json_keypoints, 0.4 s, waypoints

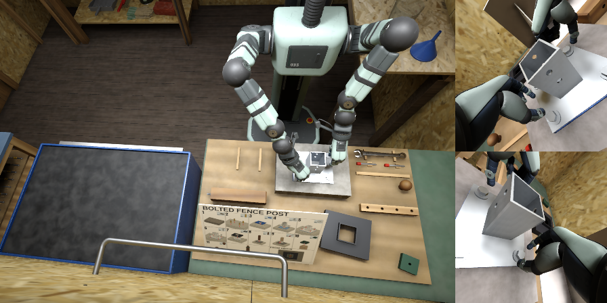R 553 3 110, 0 0 -100, 60 80 -1, 15, tips 12 20 105, 13 59 105, 5 37 62, -8 34 55. L 484 127 122, 0 0 -100, -100 -7 0, 15, tips 12 -20 105, 13 -59 105, 5 -36 62, -8 -33 55. Base. Camera 889 -161 1136, -38 -12 -92, -10 99 -9
{"right": {"points": [553.2, 3.3, 230.0, 542.2, -11.1, 110.1, 563.2, 16.7, 109.9], "thumb": [12.3, 20.3, 104.7], "index": [12.8, 59.1, 105.1], "middle": [5.5, 36.6, 62.2], "ring": [-8.5, 33.7, 55.1]}, "left": {"points": [483.7, 127.1, 242.4, 466.0, 125.3, 122.4, 501.1, 127.7, 122.4], "thumb": [12.1, -19.6, 104.6], "index": [12.6, -58.5, 105.4], "middle": [5.2, -36.4, 62.5], "ring": [-8.4, -33.3, 55.4]}, "base": [0.0, 0.0, 0.000]}

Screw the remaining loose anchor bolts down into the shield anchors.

{"right": {"points": [552.6, 2.7, 230.4, 541.6, -11.4, 110.4, 562.7, 16.4, 110.3], "thumb": [12.2, 20.4, 104.7], "index": [12.9, 59.6, 105.1], "middle": [5.5, 36.6, 62.4], "ring": [-8.5, 34.2, 54.5]}, "left": {"points": [460.0, 125.3, 237.2, 443.3, 119.0, 117.3, 476.5, 130.3, 117.2], "thumb": [12.4, -19.5, 104.6], "index": [13.0, -58.9, 105.5], "middle": [5.2, -36.4, 61.9], "ring": [-8.5, -33.3, 55.2]}}
